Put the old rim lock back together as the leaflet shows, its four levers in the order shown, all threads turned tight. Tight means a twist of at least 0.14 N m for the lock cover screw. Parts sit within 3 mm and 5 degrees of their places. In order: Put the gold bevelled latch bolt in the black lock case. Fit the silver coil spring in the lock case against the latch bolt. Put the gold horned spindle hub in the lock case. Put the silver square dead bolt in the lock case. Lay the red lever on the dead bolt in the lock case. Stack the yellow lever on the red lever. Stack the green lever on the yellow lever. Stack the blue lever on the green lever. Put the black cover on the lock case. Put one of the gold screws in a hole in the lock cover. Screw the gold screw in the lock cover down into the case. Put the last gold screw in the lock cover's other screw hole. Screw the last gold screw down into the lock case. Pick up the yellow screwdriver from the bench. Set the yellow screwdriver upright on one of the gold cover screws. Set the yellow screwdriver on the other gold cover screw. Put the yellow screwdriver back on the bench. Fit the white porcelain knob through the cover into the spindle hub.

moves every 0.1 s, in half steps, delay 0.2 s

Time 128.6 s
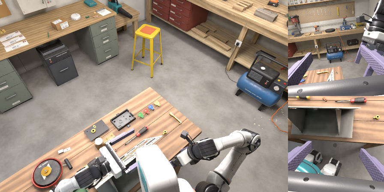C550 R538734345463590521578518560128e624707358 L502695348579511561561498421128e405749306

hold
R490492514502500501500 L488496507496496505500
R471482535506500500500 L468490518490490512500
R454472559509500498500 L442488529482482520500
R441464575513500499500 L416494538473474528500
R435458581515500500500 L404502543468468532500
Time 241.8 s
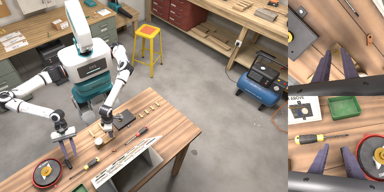C550 R395782366520582446406500465038e310715420 L447798412501600500511500401026e473710480

hold
L500500500500500500474
hold
hold
hold
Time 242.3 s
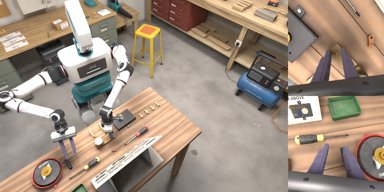C550 R395782366520582446406500465038e310715420 L447799412501600499511499401023e472711480

hold
hold
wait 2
L504470505500498500500
L512442516500494500500
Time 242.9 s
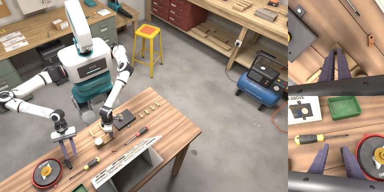C550 R395782366520582446406500465038e310715420 L447799412501600500511500401008e472711480

L529438543500482500500
L545450571502470501500e570438550
L556466584502464501500
L560484590503462502500
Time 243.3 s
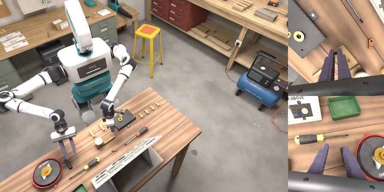C550 R395782366520582446406500465038e310715420 L454786423501600499527499404008e482699488

L560496593503462502500
L560504593503462499500
L560514590503462499500
L557524587502462501500
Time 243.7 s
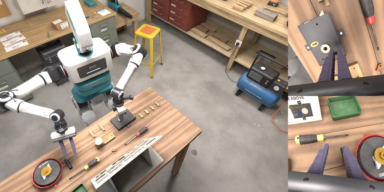C550 R395782366520582446406500465038e309715420 L466785441501600500550499413008e497689503

L544542565502472501500
L527554542502484501500
L513538518503492499500
hold
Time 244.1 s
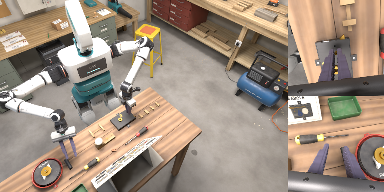C550 R396782366520582446406500465038e309715420 L475794455500600500567500426008e505688513

hold
hold
L499500497
L496502495501500498500
L497508496
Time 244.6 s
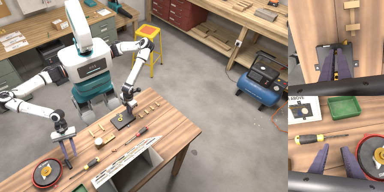C550 R395782366520582446406500465038e310715420 L476795456500600501568501427008e505689512

L498512499
L500510500
hold
hold
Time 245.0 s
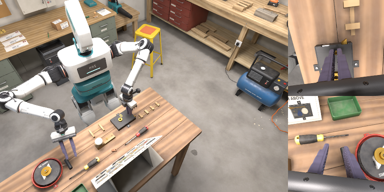C550 R395782366520582446406500465038e310715420 L475797455501600502568500427008e504690511

hold
L500506500
L500510500
L500508500
hold
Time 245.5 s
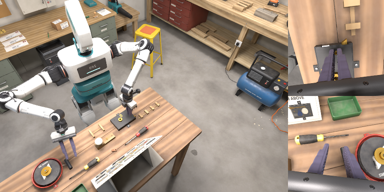C550 R395782366520582446406500465038e310715420 L475798455501600501568500427008e504690510

hold
hold
L500502500500550500500
L500502500502600501500
L500502500501618503500
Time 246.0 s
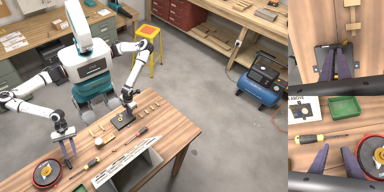C550 R395782366520582446406500465038e310715420 L475798455501600501565500424008e505691510

L500502500501620503500
L500502500502620501500
L500502500502620501500e511518504
L500502500502620501500
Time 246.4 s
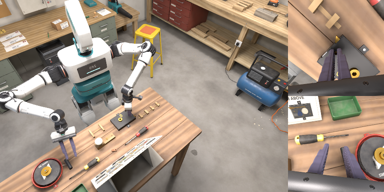C550 R395782366520582446406500465038e310715420 L475799455502600501472502404008e509697511

L500502500502620501500
L500502500501620503500
L500502500501618503500
L500502500502618501500e508516502
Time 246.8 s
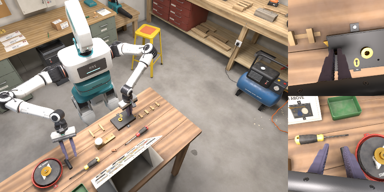C550 R395782366520582446406500465038e310715420 L475799455502600501412502452008e512701512

L500502500502620501500
L500500500502620501500
L500500500502620501500e507512504
L500500500502620501500
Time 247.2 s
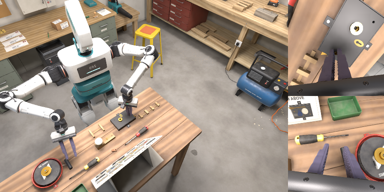C550 R395782366520582446406500465038e310715420 L475799455502600501408501539008e513705513

L500500500502620501500
L500500500501618503500e505514503
L500500500501618503500
R500500500 L500500500502620501500
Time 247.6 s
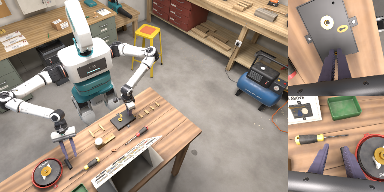C550 R395782366520582446406500465038e310715420 L475799455501600500473500596008e515708514

L500500500502620501500e501508498
L500500500502620501500
L500500500502620501500
L500500500502620501500
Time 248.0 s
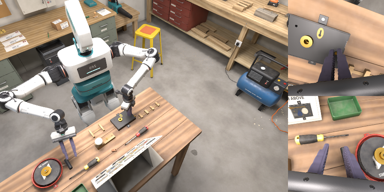C550 R395782366520582446406500465038e310715420 L475799455500600501558499582008e516710514

L500500500500612500510e502506501
L500500500500570500505
hold
L500500500500504500500
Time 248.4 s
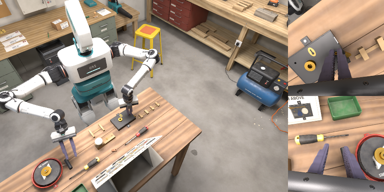C550 R395782366520582446406500465038e310715420 L475799455501600501600499510018e516712514

hold
hold
L500500500500490500500
L500502500500450500500
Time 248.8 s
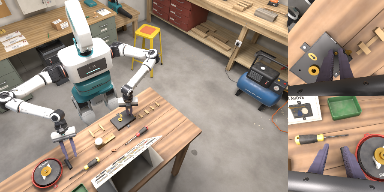C550 R395782366520582446406500465038e310715420 L475799455501600501600499508013e516712514

L500502500498406499500
L500502500498384499500e497490498
L500500500498380499500
L500500500500382500500
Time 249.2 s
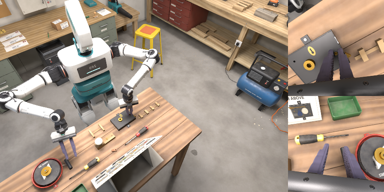C550 R396782366520582446406500465038e310715420 L475799455501600501585499553013e516711514

L500500500500382500500e495486497
L500500500498380499500
L500500500498380499500
L500500500498380499500
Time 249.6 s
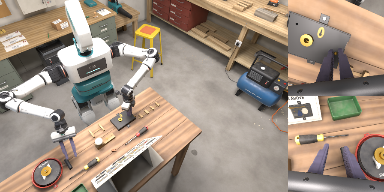C550 R396782366520582446406500465038e310715420 L476799455501600501512499599013e515708514

L500500500498380499500e491482495
L500500500498382499500
L500500500498382499500
L500500500498380499500
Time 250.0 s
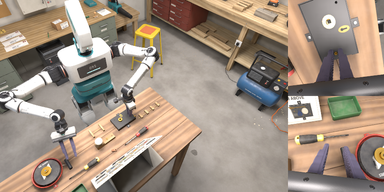C550 R395782366520582446406500465038e310715420 L475799455501600500422501563013e514705513

L500500500500380500500e491482495
L500500500500382500500
L500498500499382497500
L500500500499380497500
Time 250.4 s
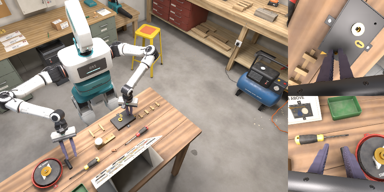C550 R396782366520582446406500465038e310714420 L475799455501600501401501490013e512702513

L500500500498380499500e488476498
L500500500498382499500
L500498500498382499500
L500500500498380499500
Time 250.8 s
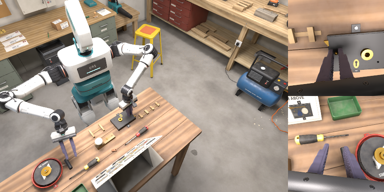C550 R395782366520582446406500465038e310715420 L476799455501600501446502416013e510698512

L500500500500380500500
L499500502500380500500
L500500500499390497487e479472493
L500500500501432498500
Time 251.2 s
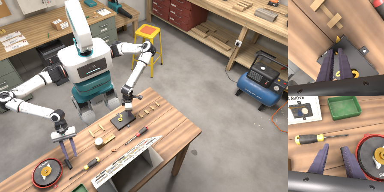C550 R396782366520582446406500465038e310715420 L475799455501600501532501405013e507694511

L500500500500476500500
L500500500500496500500
hold
hold
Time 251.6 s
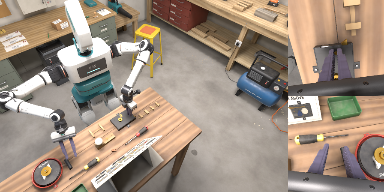C550 R395782366520582446406500465038e310715420 L475799455501600501568500427008e505691510

L500500500500508500500
L500500500500550500500
L500500500502594501500
L500500500502616501500
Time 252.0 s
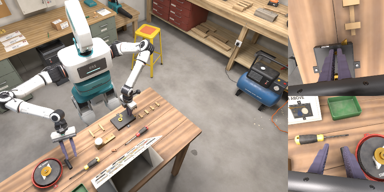C550 R395782366520582446406500465038e310715420 L475799455501600501556500417008e506692510

L500500500501620503500
L500500500501620503500
L500500500501618503500e511518504
L500500500502618501500
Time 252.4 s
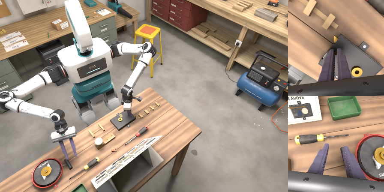C550 R396782366520582446406500465038e310715420 L475799455501600501472502404008e510698512

L500500500502620501500
L500500500502620501500
L500500500501620503500
L500500500501620503500e508510507
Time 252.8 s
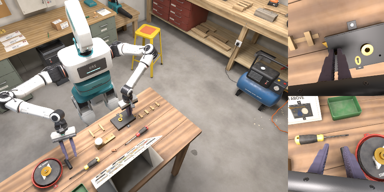C550 R395782366520582446406500465038e310715420 L475799455502600501408502462008e512702512

L500500500501618503500
L500500500500618500500
L500500500502620501500
L500500500502620501500
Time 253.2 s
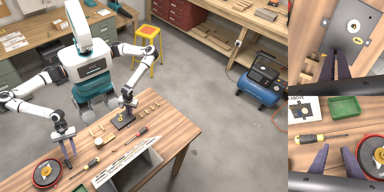C550 R395782366520582446406500465038e310715420 L475799455501600500412501548008e514705513

L500500500502620501500e505510503
L500500500501620503500
L500500500502620501500
L500500500502620501500
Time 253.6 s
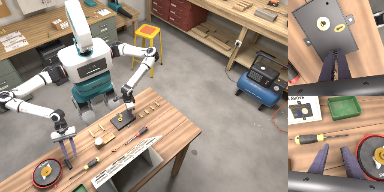C550 R395782366520582446406500465038e310715420 L475799455501600500483500599008e515708514

L500500500502620501500e503510502
L500500500502618501500
L500500500502618501500
L500500500502620501500e502504501
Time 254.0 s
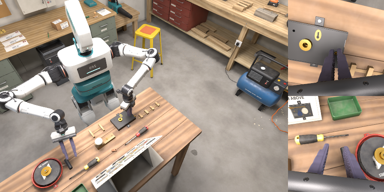C550 R395782366520582446406500465038e310715420 L475799455501600501567499575008e516711514

L500500500502612501510
L500500500500570500505
L500500500500526500500
hold
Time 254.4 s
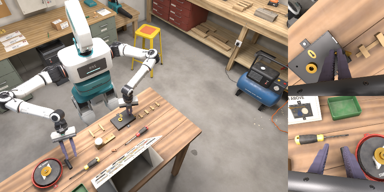C550 R395782366520582446406500465038e310715420 L475799455501600501600499508008e516712514

hold
hold
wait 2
L500500500500450500500
L500500500498400499500
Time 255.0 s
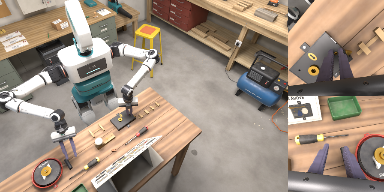C550 R395782366520582446406500465038e310715420 L475799455501600501600499508013e516712514

L500500500498382499500e497486501
L500500500498380499500
L500500500498380499500
L500500500500382500500
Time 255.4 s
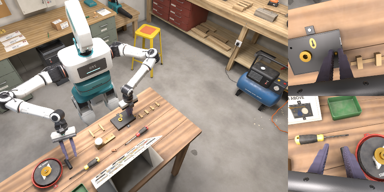C550 R395782366520582446406500465038e310715420 L475799455501600500563499578013e516710514

L500500500500382500500e495486497
L500500500498380499500
L500500500498380499500
L500500500498380499500e495486497
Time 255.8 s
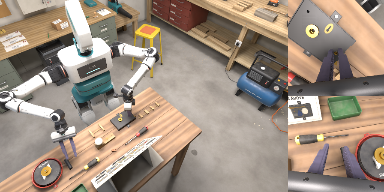C550 R395782366520582446406500465038e310715420 L475799455501600500478500598013e515708514

L500500500498380499500
L500500500498382499500
L500500500500382500500e491484495
L500500500498380499500
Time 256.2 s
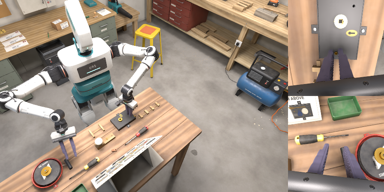C550 R395782366520582446406500465038e310714420 L475799455501600500410501544013e514705513

L500500500499380497500
L500500500498382499500
L500500500498382499500e490480497
L499498502500380500500
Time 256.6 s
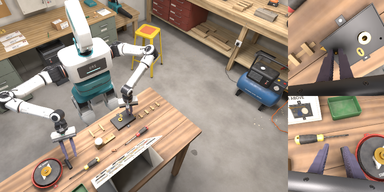C550 R395782366520582446406500465038e310715420 L475799455501600501409502458013e512702512

L500498500498380499500
L500500500499380497500
L500500500498382499500e483476493
L500500500498382499500
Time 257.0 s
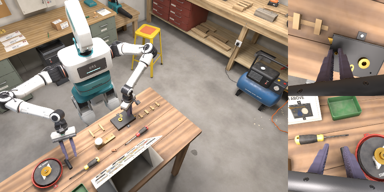C550 R396782366520582446406500465038e310714420 L475799455501600501477501403013e510698512

L500500500500380500500
L500500500500388500487
L500500500500432500500
L500500500500476500500
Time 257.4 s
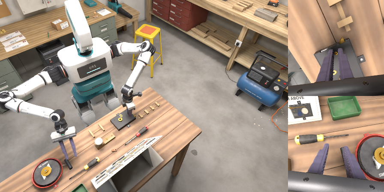C550 R396782366520582446406500465038e310714420 L475799455501600501565501424011e506693511

hold
L500500500500508500500
L500500500500550500500
L500500500500596500500
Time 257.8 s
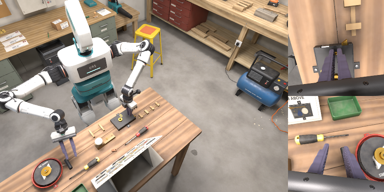C550 R395782366520582446406500465038e310714420 L475799455501600501567501426008e506692510

L500500500502616501500
L500500500502618501500e511518504
L500500500502618501500
L500500500502620501500
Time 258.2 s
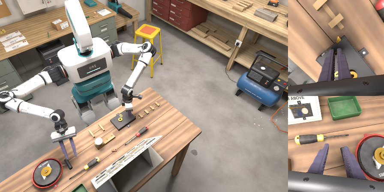C550 R396782366520582446406500465038e310715420 L475799455501600501494502400008e509697511

L500500500501620503500
L499500502501620503500
L499500502502620501500e509514505
L499500502502620501500
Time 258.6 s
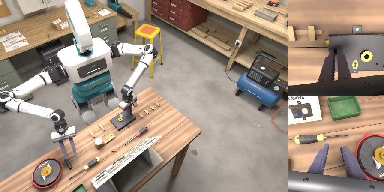C550 R395782366520582446406500465038e310715420 L475799455501600501418502442008e512702512

L500500500502618501500
L500500500502618501500
L500500500502620501500e507512504
L500500500502620501500
